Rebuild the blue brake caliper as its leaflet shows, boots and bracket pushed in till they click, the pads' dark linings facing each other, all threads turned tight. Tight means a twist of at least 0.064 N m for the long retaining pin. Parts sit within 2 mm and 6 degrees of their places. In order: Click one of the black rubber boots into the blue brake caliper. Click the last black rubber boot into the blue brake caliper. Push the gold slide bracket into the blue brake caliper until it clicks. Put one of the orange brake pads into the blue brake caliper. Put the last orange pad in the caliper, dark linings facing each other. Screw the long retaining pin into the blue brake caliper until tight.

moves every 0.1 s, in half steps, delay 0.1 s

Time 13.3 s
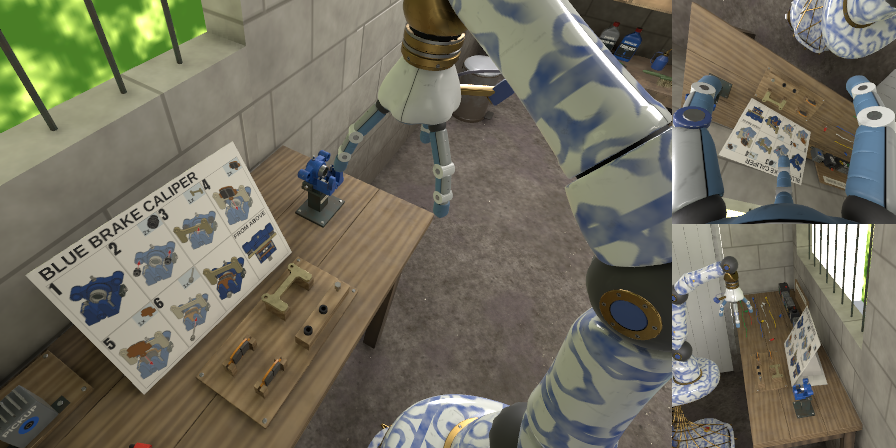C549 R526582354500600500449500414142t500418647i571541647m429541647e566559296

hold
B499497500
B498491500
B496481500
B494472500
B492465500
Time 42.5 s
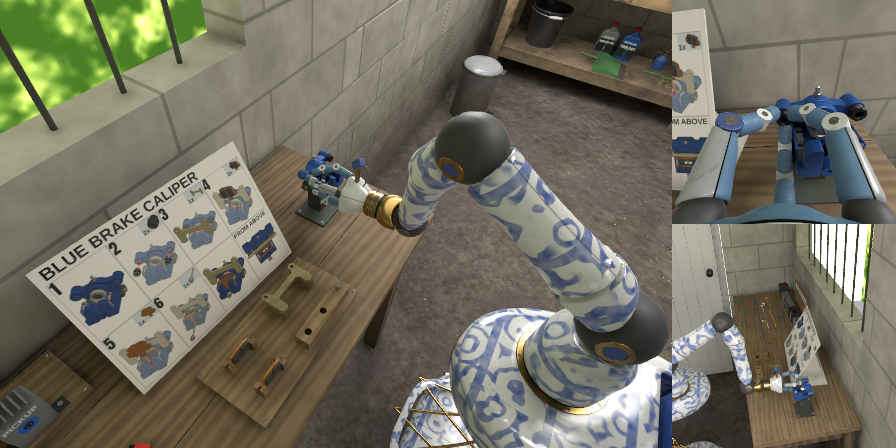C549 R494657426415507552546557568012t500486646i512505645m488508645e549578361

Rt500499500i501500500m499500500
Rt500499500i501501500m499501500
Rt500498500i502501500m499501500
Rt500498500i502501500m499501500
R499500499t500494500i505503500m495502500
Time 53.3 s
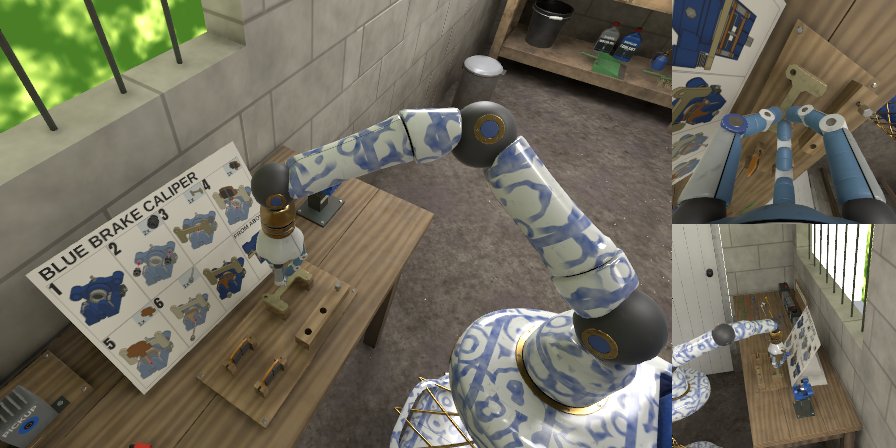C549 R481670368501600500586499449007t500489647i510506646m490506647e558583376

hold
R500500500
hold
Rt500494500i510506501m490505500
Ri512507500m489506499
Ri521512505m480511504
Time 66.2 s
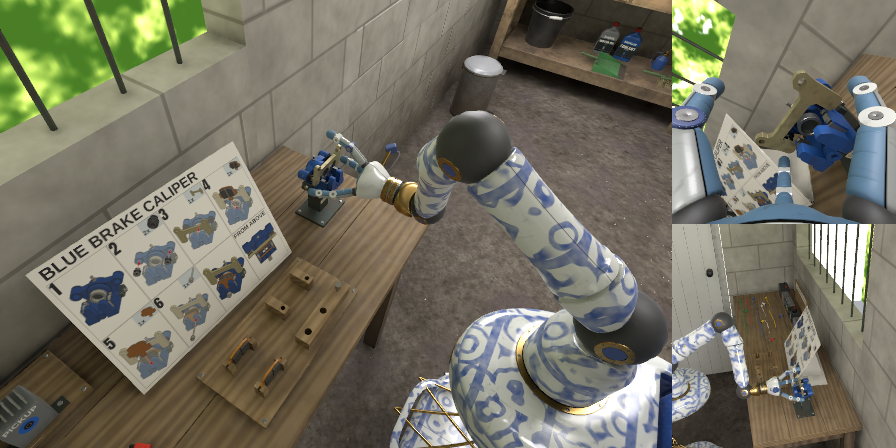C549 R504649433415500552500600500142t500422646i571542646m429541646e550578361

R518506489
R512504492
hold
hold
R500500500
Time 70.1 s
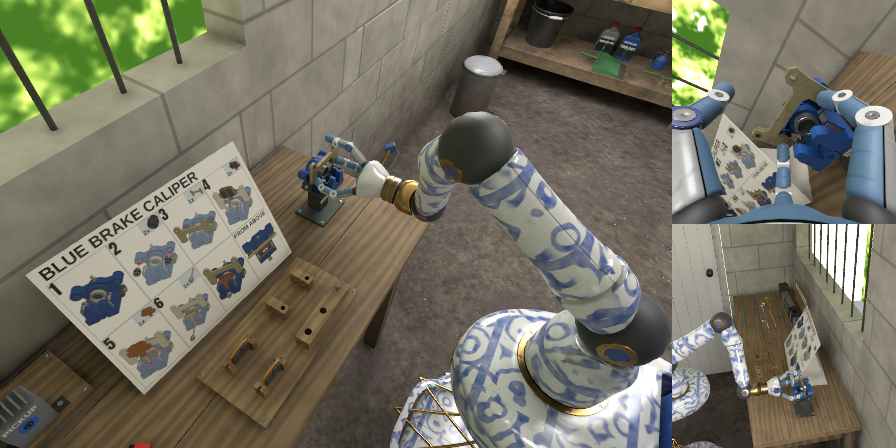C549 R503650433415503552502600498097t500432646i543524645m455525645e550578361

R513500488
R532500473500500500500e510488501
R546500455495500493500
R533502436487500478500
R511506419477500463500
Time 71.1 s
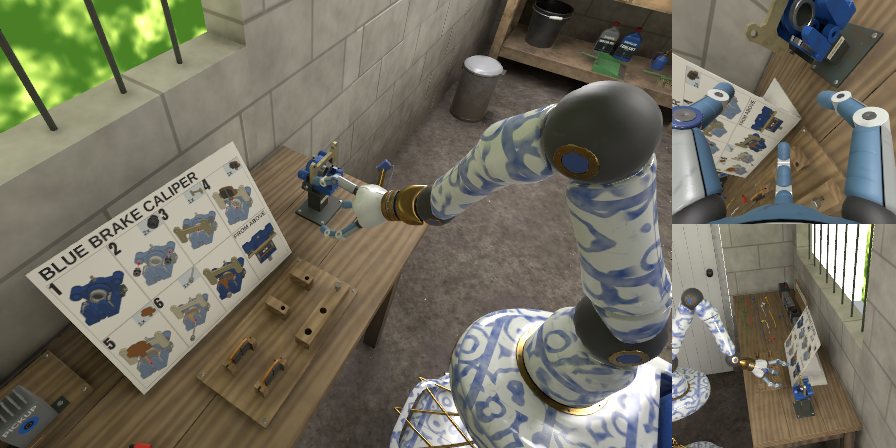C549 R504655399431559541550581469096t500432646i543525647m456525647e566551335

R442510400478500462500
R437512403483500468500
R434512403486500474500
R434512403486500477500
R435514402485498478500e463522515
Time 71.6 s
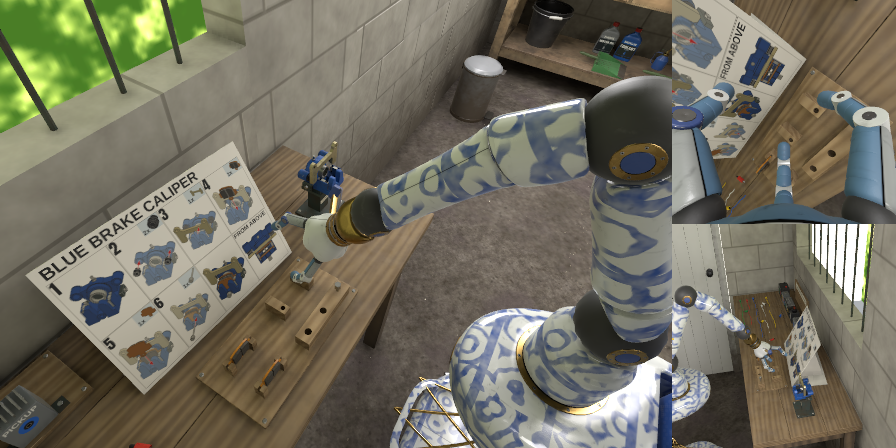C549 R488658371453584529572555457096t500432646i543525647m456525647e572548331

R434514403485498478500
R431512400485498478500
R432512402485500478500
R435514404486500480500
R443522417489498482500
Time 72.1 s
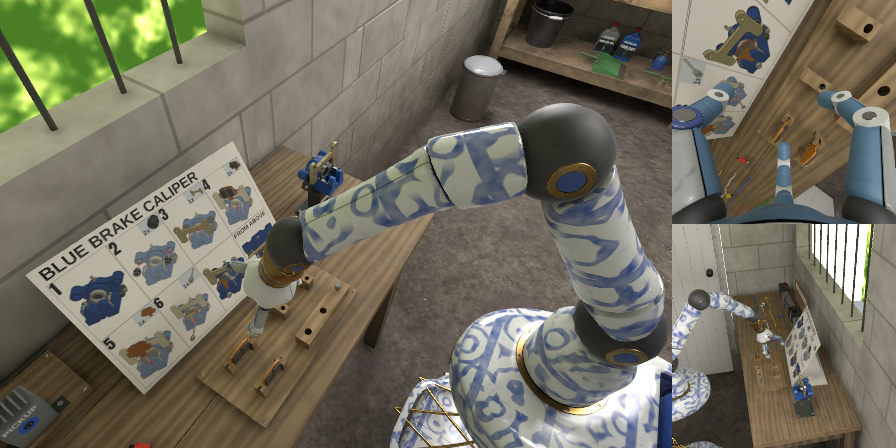C549 R471662345472595517581533451096t500432646i543525647m456525647e558556333

R451528432492498485500
R468536455492500491500
R482538476496500496500
R494530492
R499520499
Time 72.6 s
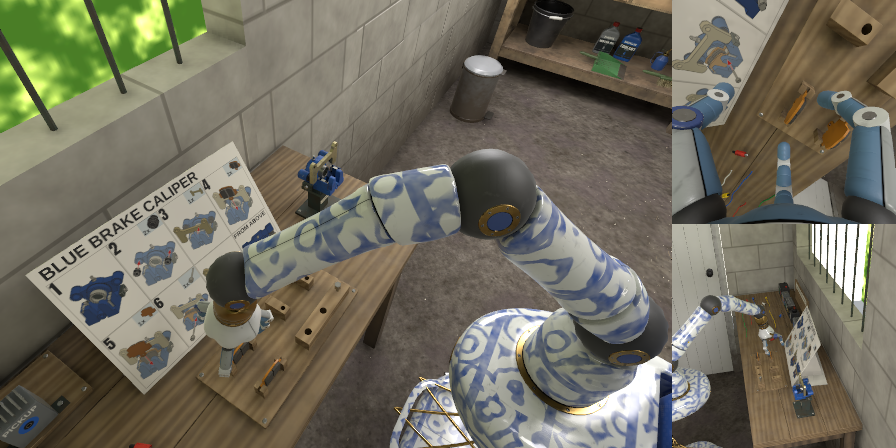C549 R461670331482598511584521450096t500432646i543525647m456525647e544569331

R500510500
hold
hold
hold
R501508501
R501516501499500499500
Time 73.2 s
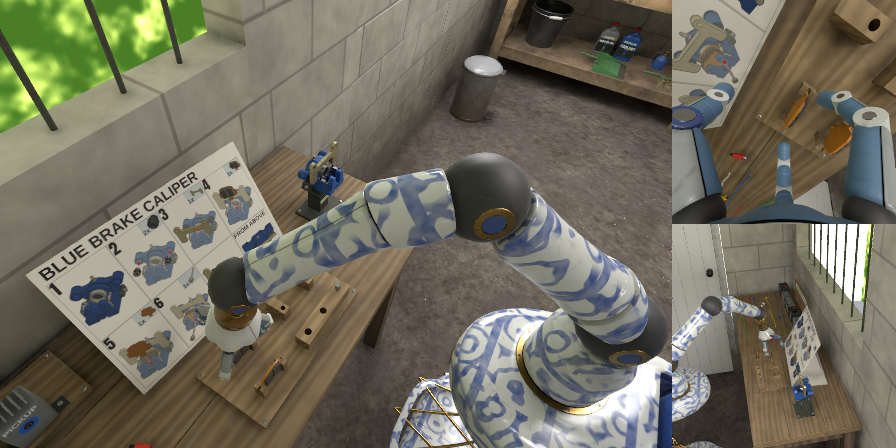C549 R461673331482598511584521450096t500432646i543525647m456525647e543571330

R501516501
R501512501
R503508500
hold
hold
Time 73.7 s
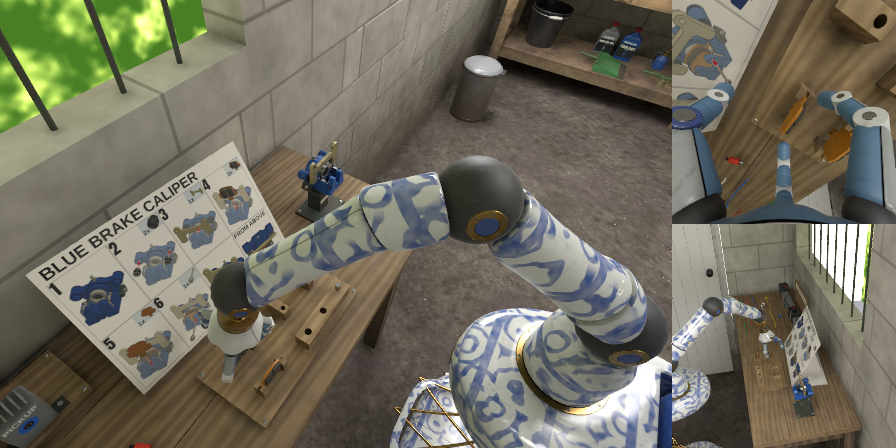C549 R462676331482598510584520450096t500432646i543525647m456525647e542572331

hold
Ri488492500m513493500
Ri488493500m512493500
Ri488493500m511494500
Ri489494500m511494500
Ri489494499m511494500
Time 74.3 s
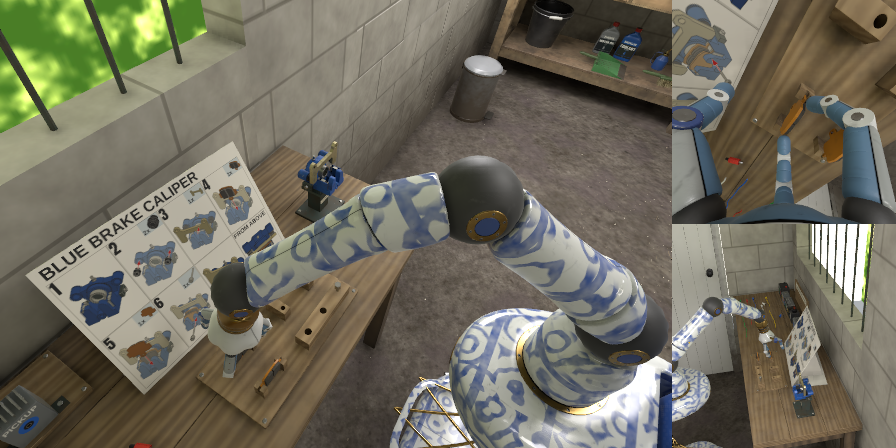C549 R462676331482598510584520450078t500432646i531518647m468518647e542572331

hold
Ri490494498m511494498
Ri487494497m513494497
Ri486495497
Ri484495495
Ri482496494
Ri481497494
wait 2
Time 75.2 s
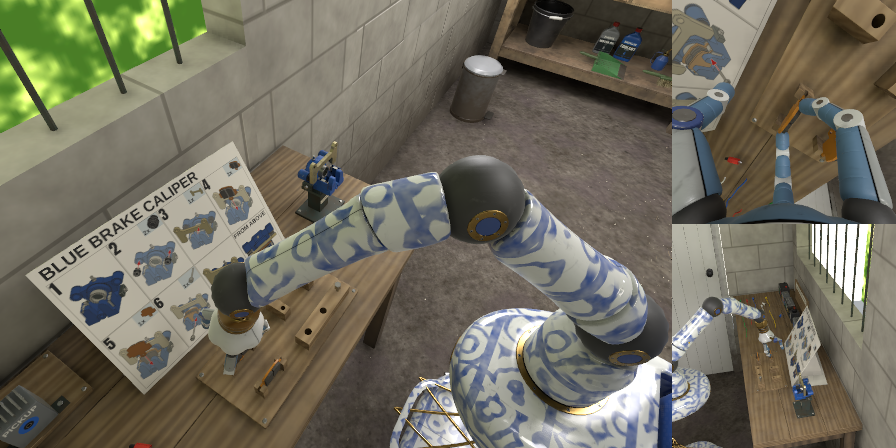C549 R462676331482598510584520450069t500432646i525514648m472513649e542572331

hold
R501498499
R507498495
R507496495
R503494497
R499488501i509498501
R499480504i520497504
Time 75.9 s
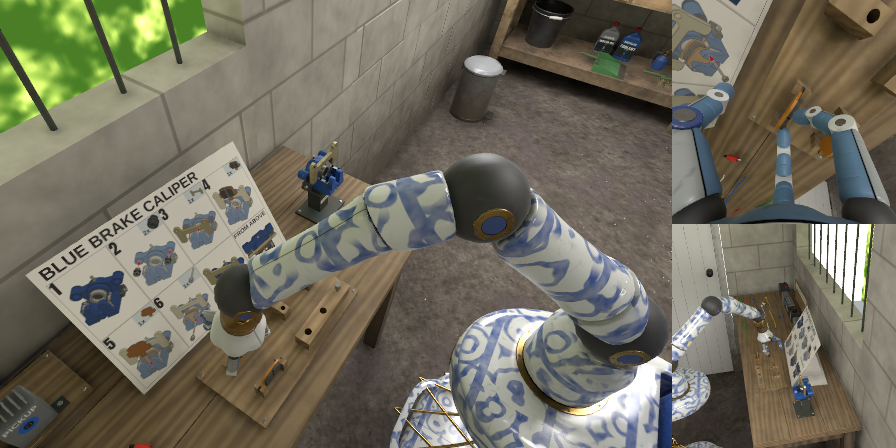C549 R463675330482598510584520450056t500432646i510513644m479512647e543571330

R500464503i522497504
R500452506i520497503
R510444519i500501500
R519442541i491502499
R531448568i488502498e538466521
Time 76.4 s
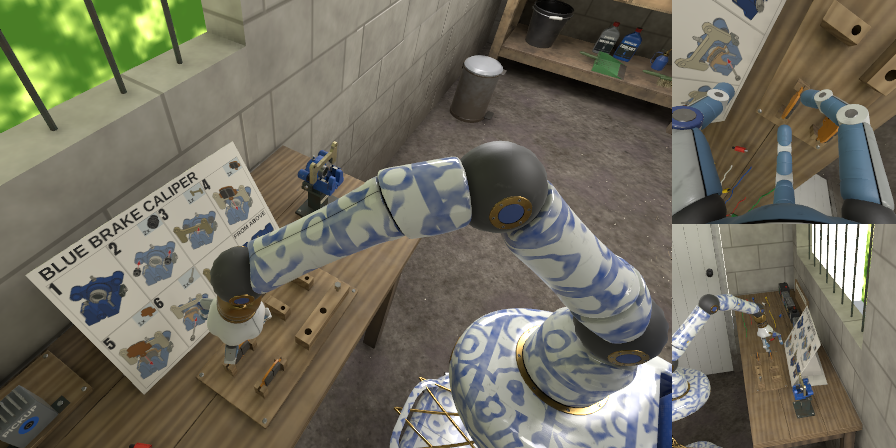C549 R464665332482598510584521450065t500432646i534510649m485509645e547566332

R539458588i492501499e541468529
R545468599e543472539
R548470605
R550470609
R550472609
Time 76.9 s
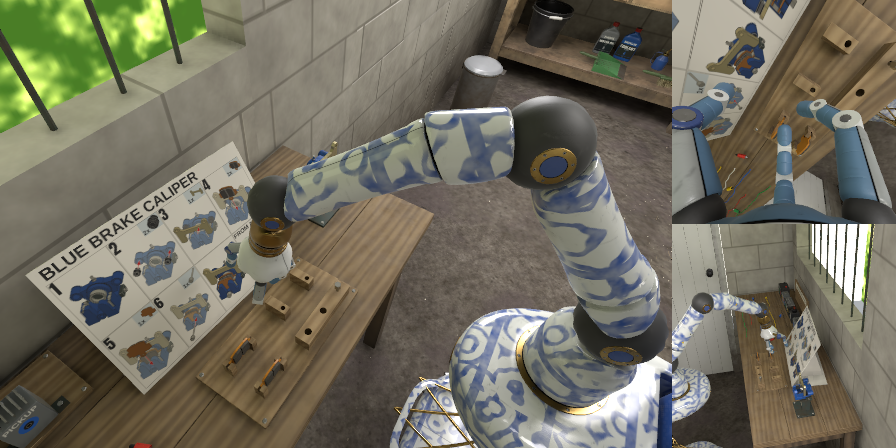C549 R474654355482598510584521450058t500432646i522512647m485509645e559558340

R548472608
R548472608501502499500
R548472608
R548472608e538500553
R547472606e543508568
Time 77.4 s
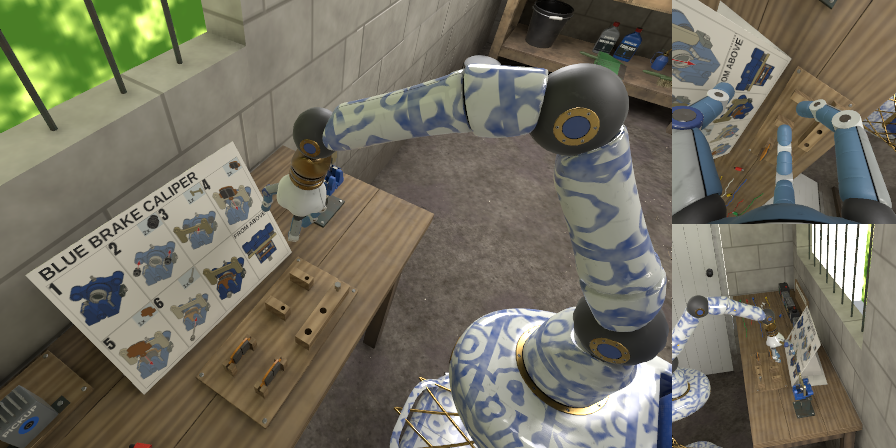C549 R487646384482598510584521449057t500432646i522512647m485509645e569555351

R548474608e545516573
R541478604e542526573
R537482600e541536577
R529488596e536546580
R526492591e530556578
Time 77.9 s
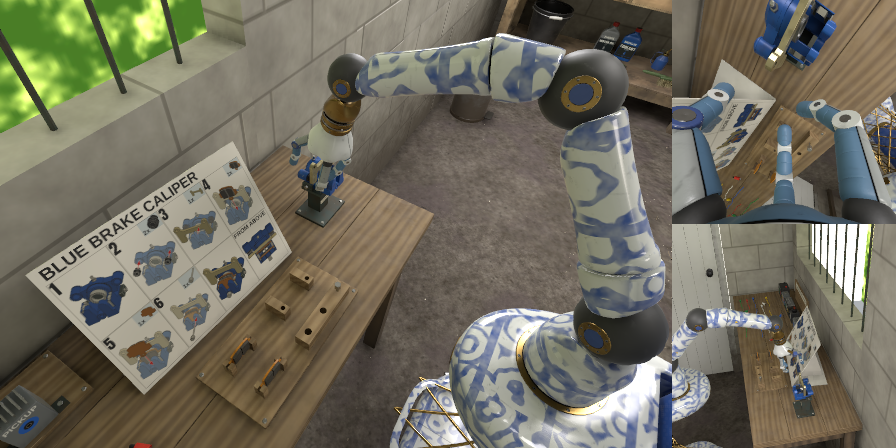C549 R499640413482598510584521450057t500432646i522512647m485509645e581560370

R520500580e522558568
R512508567e513558557
R503518545e502546540
R497522527e497534524
R495518512
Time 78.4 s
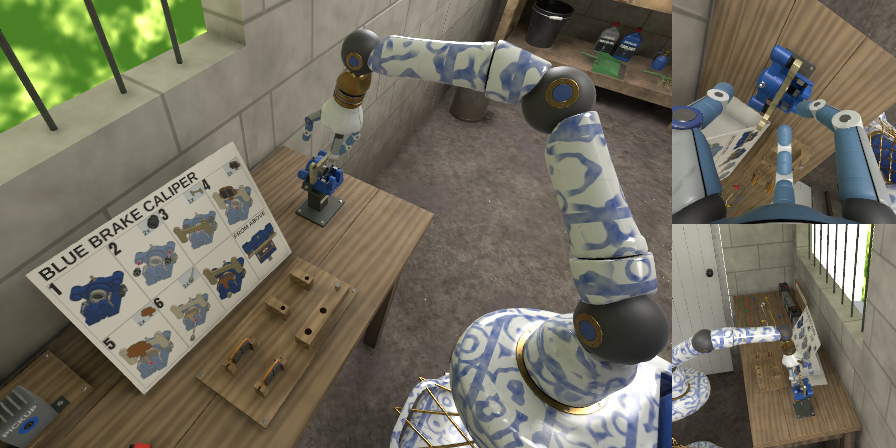C549 R503641432482598510584521449057t500432646i521512647m485509645e586574387

R496512504
R497506500
hold
hold
hold
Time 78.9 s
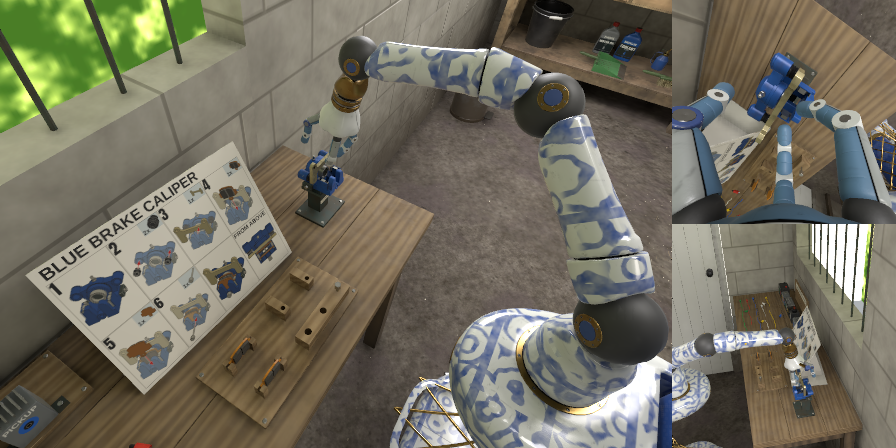C549 R502644434482598511584521450057t500432646i521512647m485509645e585577388

Ri510506500m489505501
Rm489506502
Ri511506500m488506502
Ri512507500m488507501
Ri511506499m489507500
Ri508505500m489507500
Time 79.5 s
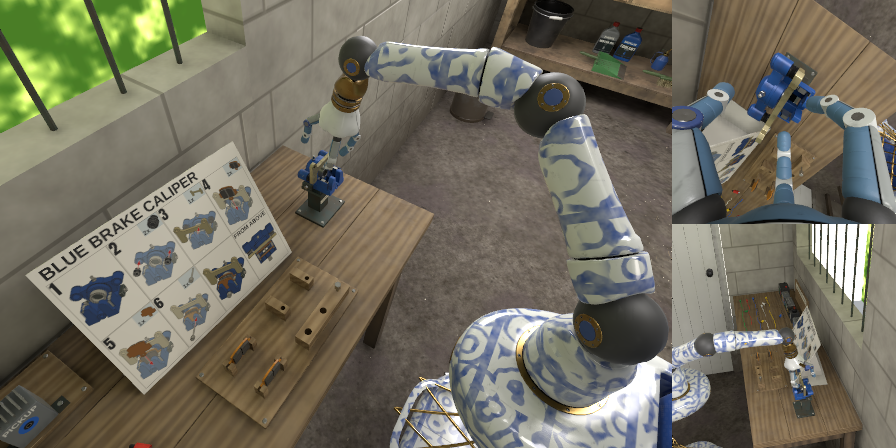C549 R502644434482598511584521450077t500432646i534520647m472516647e585577388

Rm490506499
Ri502501500m493504500
hold
hold
hold
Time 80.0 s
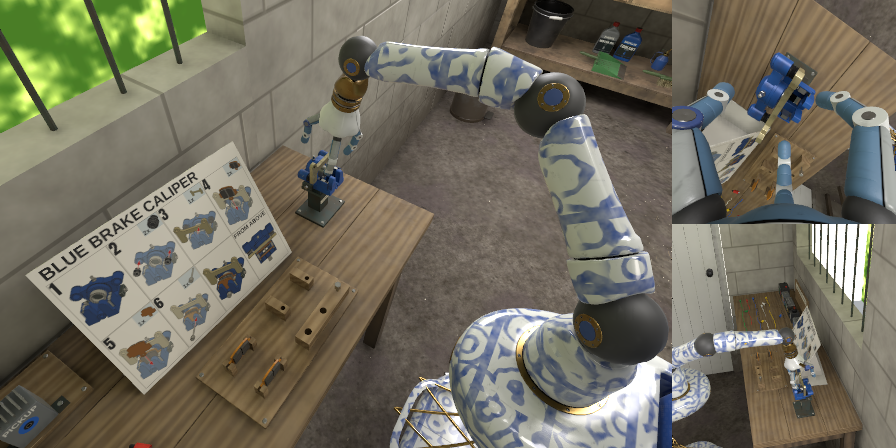C549 R502644434482598511584521450094t500432646i542524647m458524647e585577388

R503494500
R505486494
R505480483
R500482467
R487492443
R474502421
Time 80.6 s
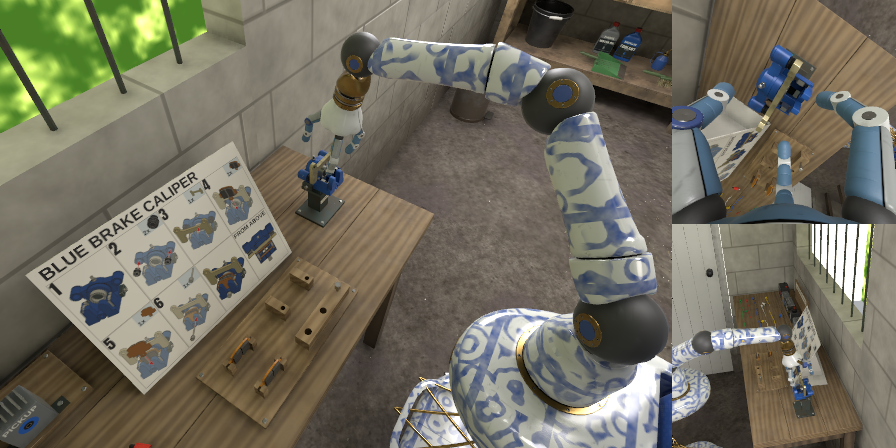C549 R503640430482598511584521450094t500432646i542524647m458524647e587574387

R461514406
R456524399
R455526395
R456526393e468492479
R455528395
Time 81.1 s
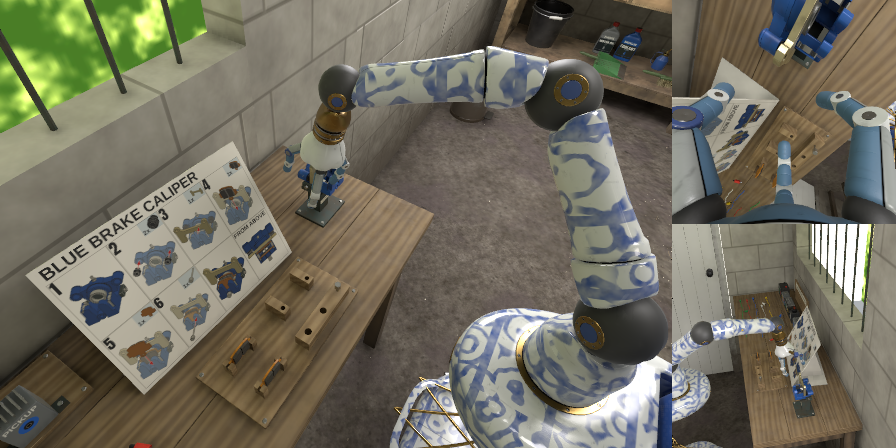C549 R493645405482598511584521450094t500432646i542524647m458524647e582567379

R453528396
R453526394
R456526393
R455526395
R455526395
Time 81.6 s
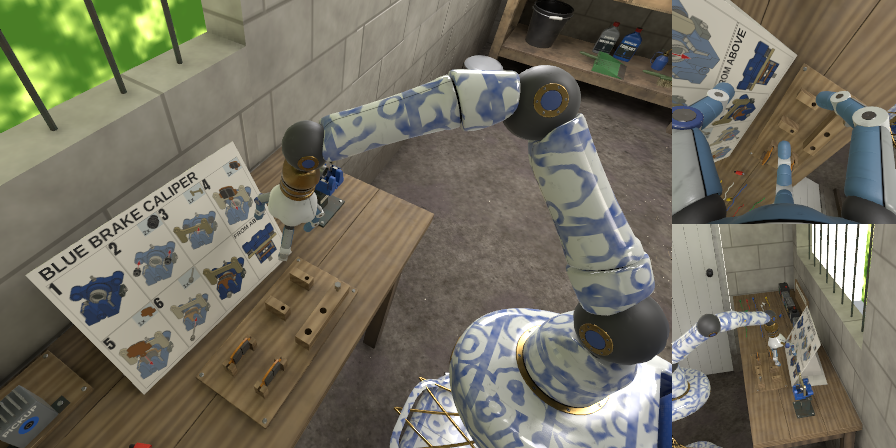C549 R481652377482598511584521449094t500432646i542524647m458524647e570567372

R455526395
R456528396
R455526395e441526461
R455528398
R461532409
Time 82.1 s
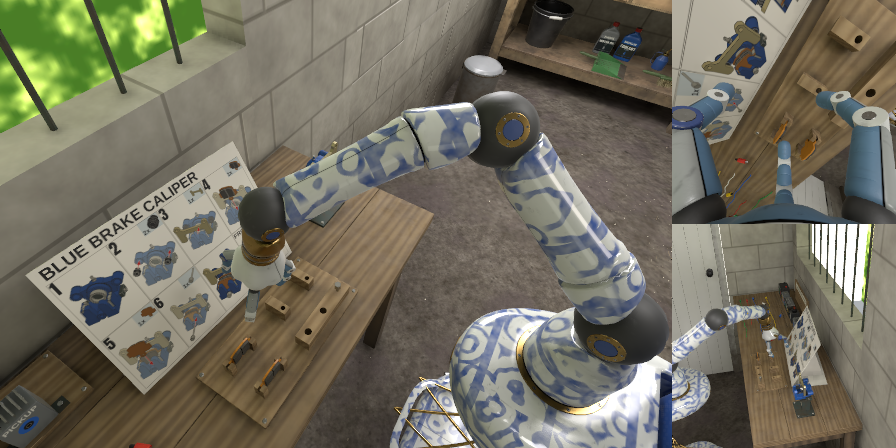C549 R469660348483598511584520449094t500432646i542524647m458524647e554572361

R469538427
R480542453
R489542474
R495530490
R500520497
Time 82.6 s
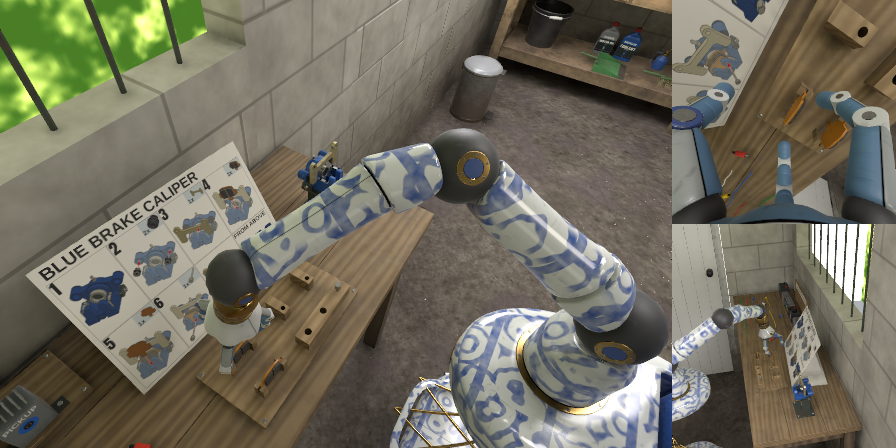C549 R462670331483598511584520449094t500432646i542524647m458524647e543579352

hold
R501502501
hold
hold
R501506501
R501514501
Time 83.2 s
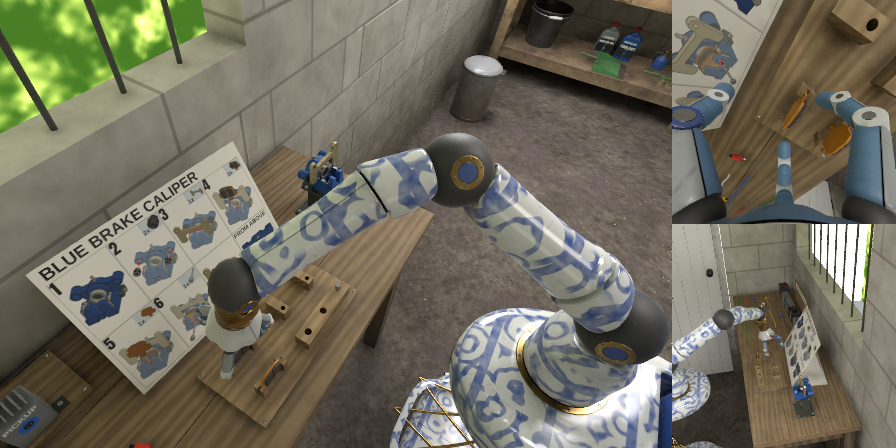C549 R462673331482598511584521449094t500432646i542524647m458524647e543580352

R500516503
R499512501
R500506500
hold
hold
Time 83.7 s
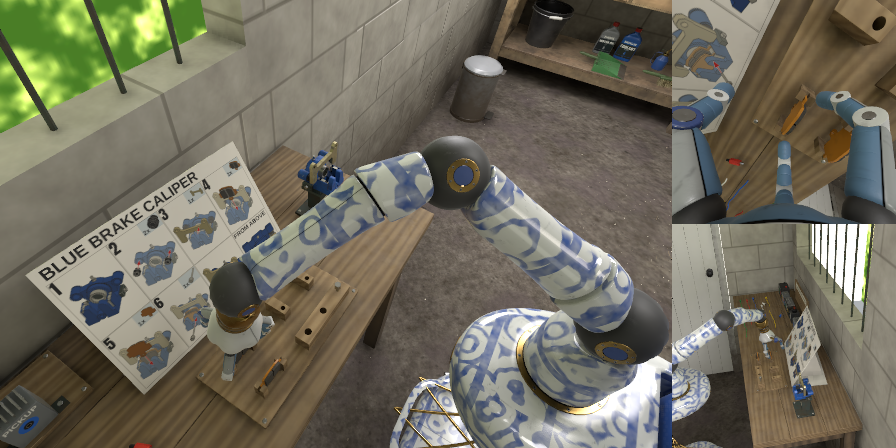C549 R462676331482598511584520450094t500432646i542524647m458524647e542582352

hold
Ri489493500m512493500
Ri489494501m511493501
Ri489494500m511493500
Ri489494500m511493499
Ri489494499m510494499
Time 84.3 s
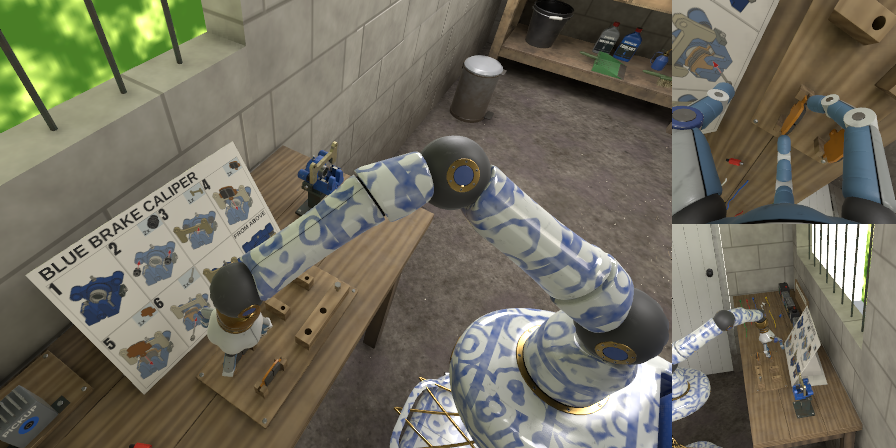C549 R462676331482598511584521449078t500432646i532519647m469518648e542582352

hold
R500500500i488494498m511494498
Rm513494497
hold
Ri488496497m512496497
hold
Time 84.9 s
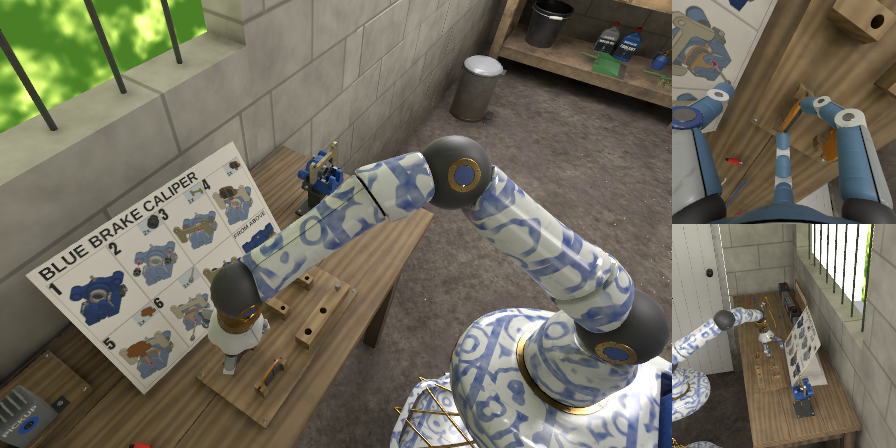C549 R462676331483598511584520450069t500432646i527514648m474514648e542581352

hold
R503502500
R505502497
R504500498
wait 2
R500498500
R500494500
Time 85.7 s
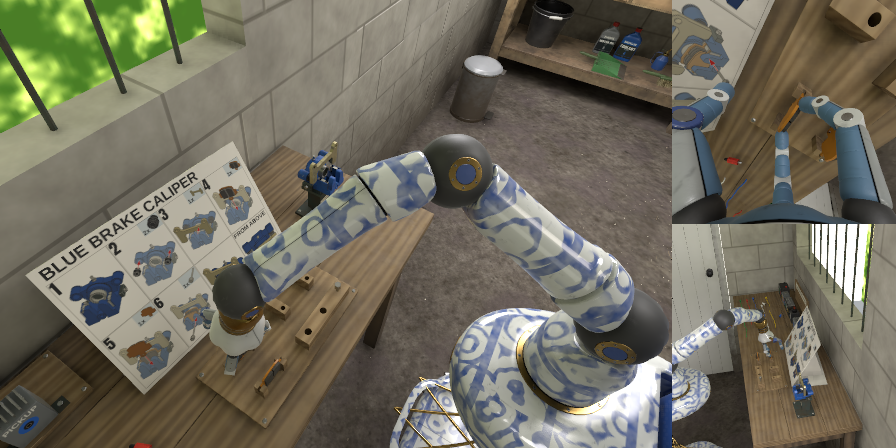C549 R463676331482598511584520449068t500432646i527512648m474512648e542581352

R500488500
R500486500
R500486500
R500484500
R501486501
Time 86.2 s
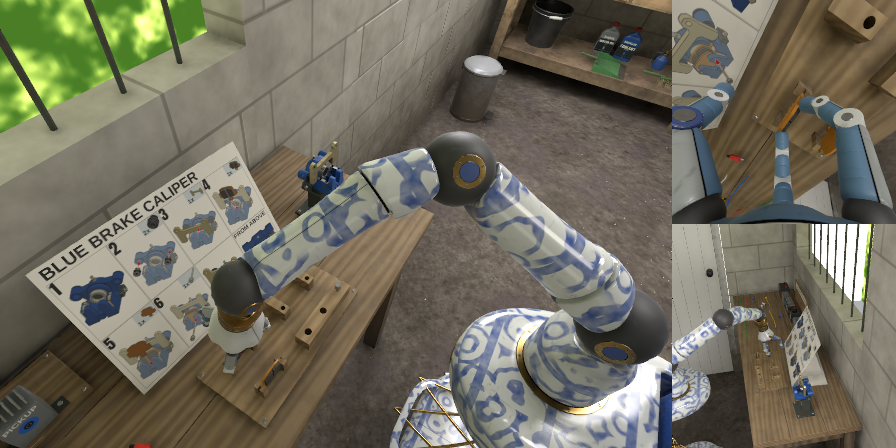C549 R463673331482598511584521450068t500432646i527512648m474512648e543580352

R501492501
R501496499
hold
R500498500500498500500
R500500500
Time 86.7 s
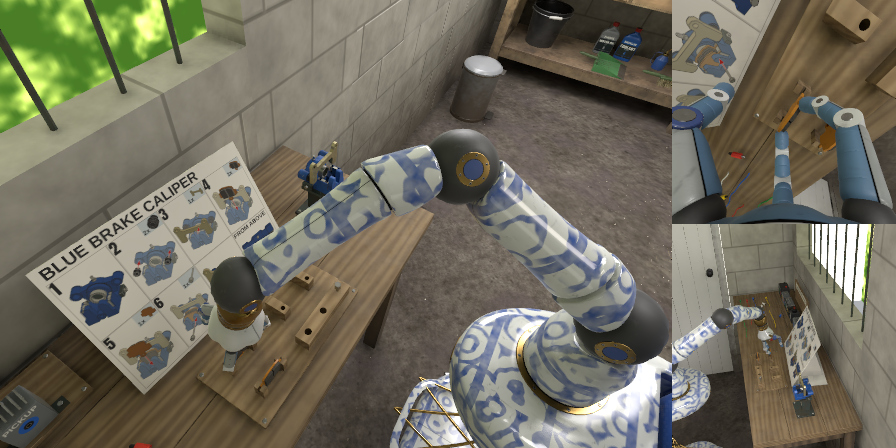C549 R463671331482598511584521450068t500432646i527512648m474512648e544579352

hold
R500498500
R500492500
R500482500
R501468499
R503456505
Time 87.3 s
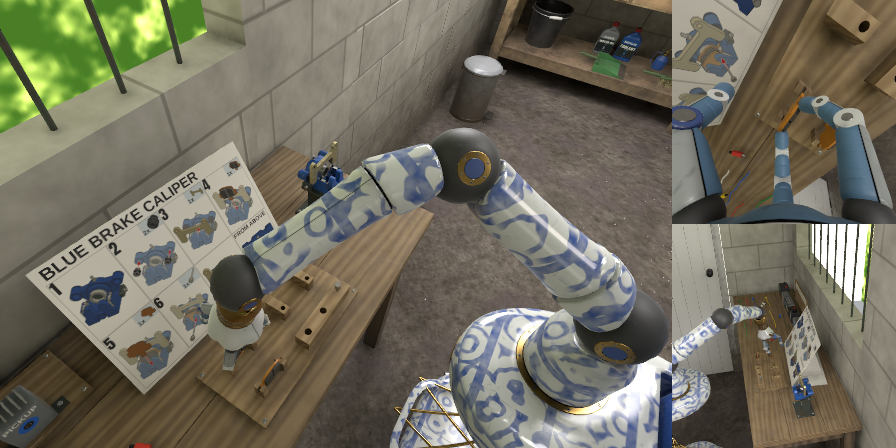C549 R463670331482598510584521450068t500432646i527512648m474512648e544578352

R513452528
R526454555e539474532
R536460580e551474545
R542466594e558472546
R547470601e561474546
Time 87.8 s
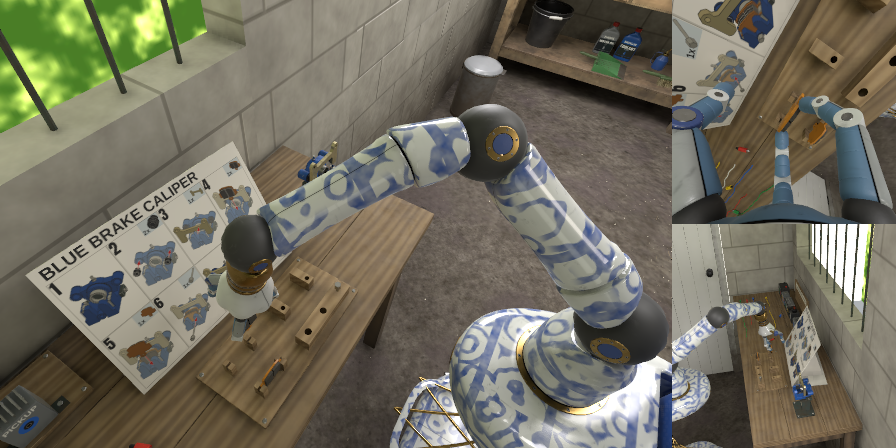C549 R467658341482598511584521450068t500432646i527512648m474512648e553571358

R548470605
R548470608
R548470605
R548470605
R548472605
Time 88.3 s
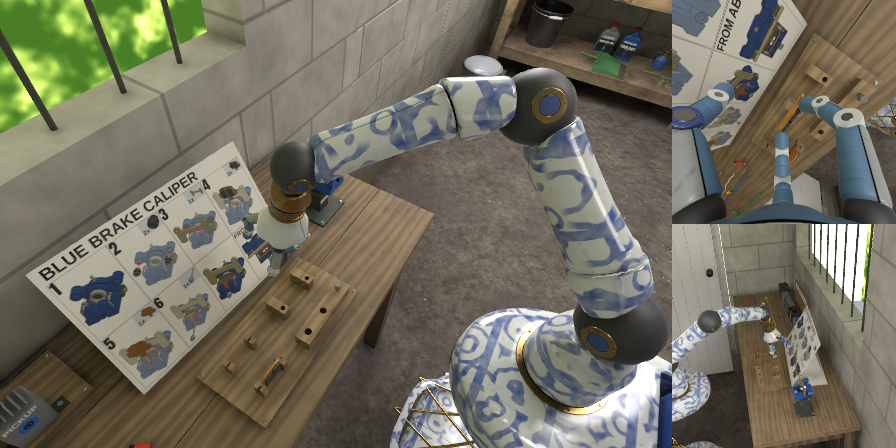C549 R480650369482598510584521450068t500432646i527512648m474512648e569565369

R547472604
R547470604
R547470604e543508530
R547474604e539512532
R541478601e528516528
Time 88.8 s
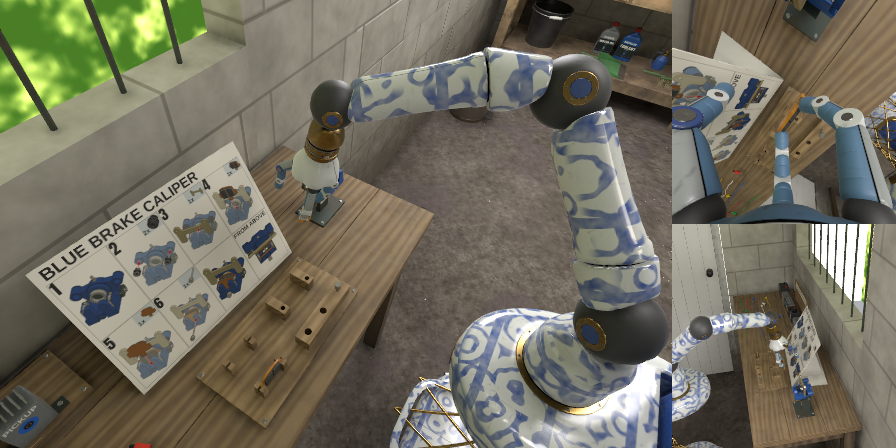C549 R493642397482598510584521450068t500432646i527512648m474512648e583565377

R535482596
R528488592
R523494588
R517500577
R511508563
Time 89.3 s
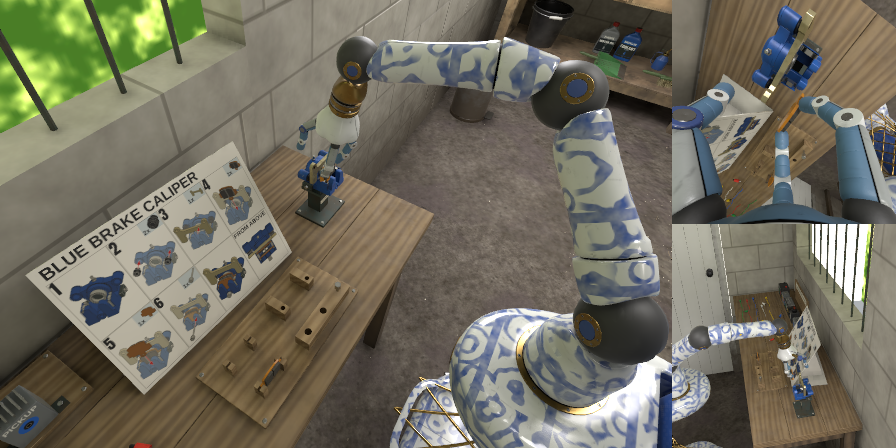C549 R501638423482598510584521450068t500432646i527512648m474512648e587571384

R502516542
R497520524e492524515
R495518512e495518512
R496512504e497510506
R497504500
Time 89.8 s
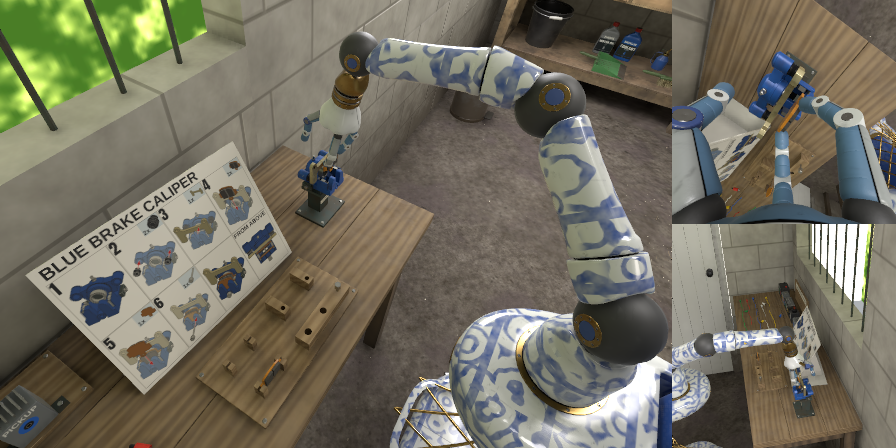C549 R502642434482598510584521450068t500432646i527512648m474512648e585578389

hold
R500500500
hold
hold
R500504500501500501500
R500510500504500504500
